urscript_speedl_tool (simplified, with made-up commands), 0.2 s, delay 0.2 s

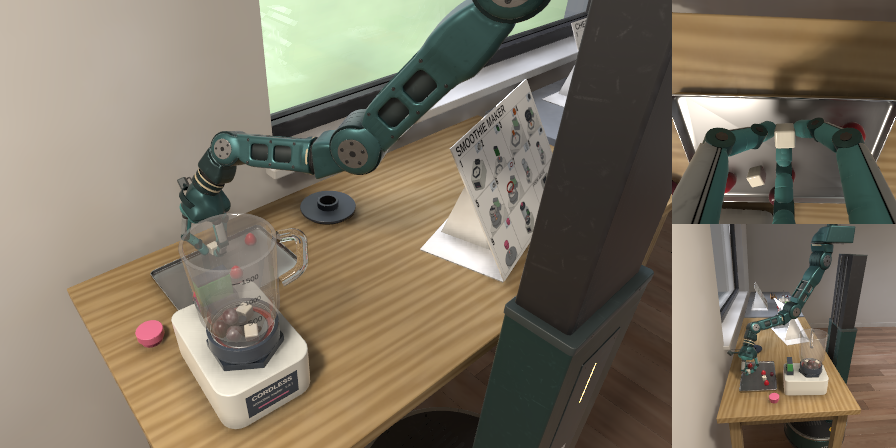R -275 706 884, 0 100 0, 98 0 18, 19, tips 0 -18 152, 18 10 152, -13 7 151. Base. Camera 742, -1 59 81, 100 2 0

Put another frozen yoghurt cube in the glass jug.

speedl(in_tool([-0.153, 0.000, -0.222, -0.01, -0.03, -0.44]), a=5)
rq_move(247)
set_thumb([0.000, 0.010, -0.005])
set_index([-0.014, -0.014, -0.010])
set_middle([0.010, -0.005, -0.010])
set_base([0.000, 0.000, 0.00])
